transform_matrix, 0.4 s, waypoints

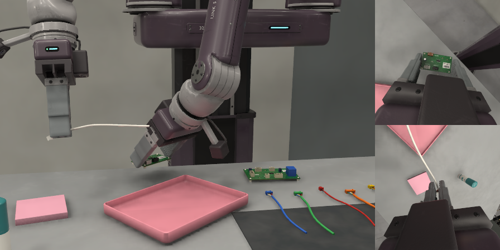R 376 -368 143, 30 3 -95, 95 1 30, 11. L 224 -215 49, -56 -40 -72, -58 82 0, 69. Camera 995 -304 285, -95 20 -22, 20 98 0
right matrix: -0.019 0.952 0.304 0.376 1.000 0.011 0.026 -0.368 0.022 0.305 -0.952 0.143; gripper: 0.011
left matrix: -0.589 -0.579 -0.564 0.224 -0.418 0.815 -0.401 -0.215 0.692 0.000 -0.722 0.049; gripper: 0.069

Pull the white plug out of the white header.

right matrix: -0.010 0.949 0.316 0.378 0.999 0.023 -0.037 -0.374 -0.043 0.315 -0.948 0.138; gripper: 0.000
left matrix: -0.644 -0.477 -0.599 0.220 -0.357 0.879 -0.316 -0.217 0.677 0.010 -0.736 0.025; gripper: 0.059
